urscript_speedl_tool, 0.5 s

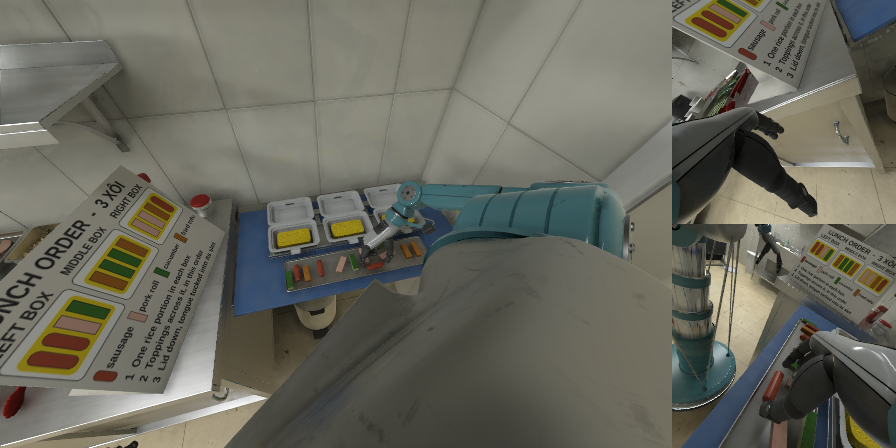R 119 584 351, 6 97 -25, -97 0 -25, 41, tips 15 8 125, 15 85 125, 6 43 74. L -342 586 -87, 0 100 0, 74 0 -67, 96, tips 15 12 123, 21 -106 124, 4 -106 125. Base. Head -48 49. Camera 628, 0 76 65, 100 0 0

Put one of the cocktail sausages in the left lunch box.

speedl(in_tool([-0.005, 0.000, 0.023, 0.00, 0.00, -0.02]), a=5) # right
rq_move(169) # right
set_thumb([0.000, 0.011, 0.000]) # right
set_index([0.000, -0.017, 0.000]) # right
set_middle([0.000, 0.000, 0.000]) # right
speedl(in_tool([0.000, 0.000, 0.000, 0.00, 0.00, 0.00]), a=5) # left
rq_move(0) # left
set_thumb([0.000, 0.000, 0.000]) # left
set_index([0.000, 0.000, 0.000]) # left
set_middle([0.000, 0.000, 0.000]) # left
set_base([0.000, 0.000, 0.000])
set_head([0.00, 0.00])
